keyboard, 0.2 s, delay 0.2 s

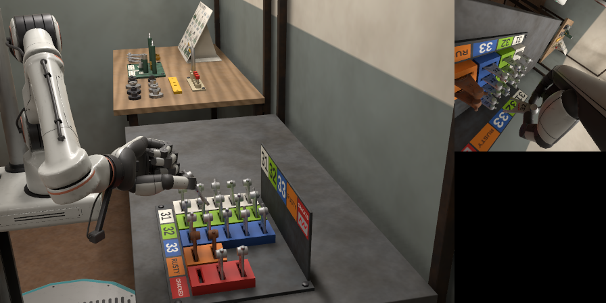R -79 483 1020, 95 18 24, -28 22 93, 8, tips 25 44 155, 25 84 157, 9 64 89, -14 61 80, -31 60 72. Base. Camera 665, -1 38 92, 100 2 0

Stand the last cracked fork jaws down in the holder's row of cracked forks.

> d5 f4 s35 i2 e3 j8 x8
